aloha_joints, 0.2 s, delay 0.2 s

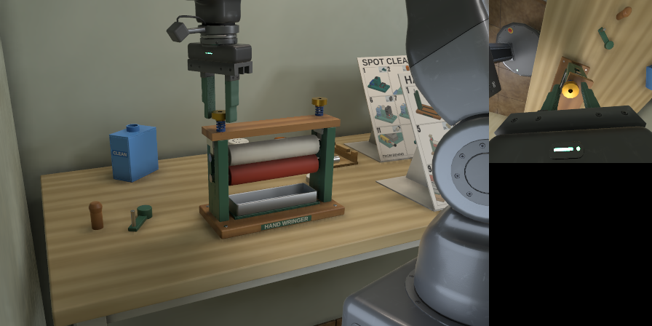R joints -15 27 88 0 65 94, 518 55 1045, 0 0 -100, 98 19 0, 41. Torso joints 482. Base. Camera -160 549 1230, 74 -60 -32, -63 -78 0
[-0.263, 0.472, 1.542, -0.004, 1.127, 1.648, 0.37, 0.482, 0.000, 0.000, 0.000]

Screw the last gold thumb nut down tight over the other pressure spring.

[-0.262, 0.470, 1.543, -0.004, 1.126, 0.714, 0.37, 0.482, 0.000, 0.000, 0.000]
